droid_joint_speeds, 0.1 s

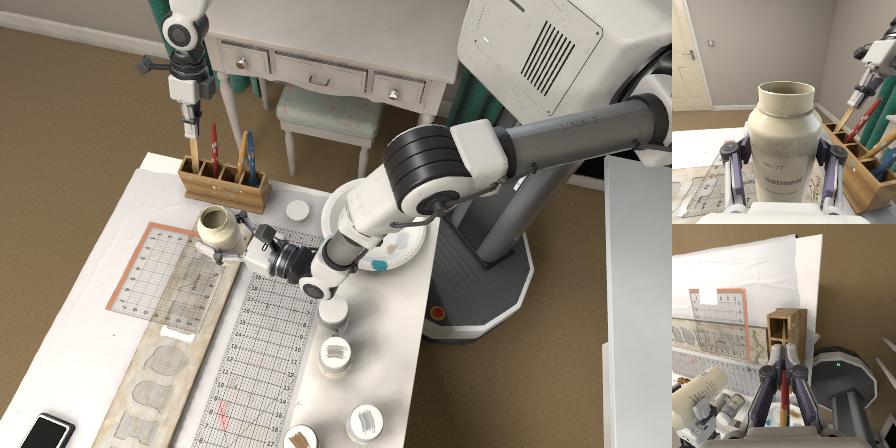R joints 120 19 92 21 -15 8, 627 -337 167, 26 19 -95, -66 -68 -32, 3. L joints 91 -19 71 142 -74 13, 688 -93 181, 57 -82 0, -82 -57 0, 66. Torso joints 737. Camera 717 348 961, -26 -38 -89, -86 52 3

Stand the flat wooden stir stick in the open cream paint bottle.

[0.49, 0.18, 0.27, -0.93, -0.14, 0.80, 1.00, 0.00, 0.00, 0.00, 0.00, 0.00, 0.00, 0.42, 0.000]
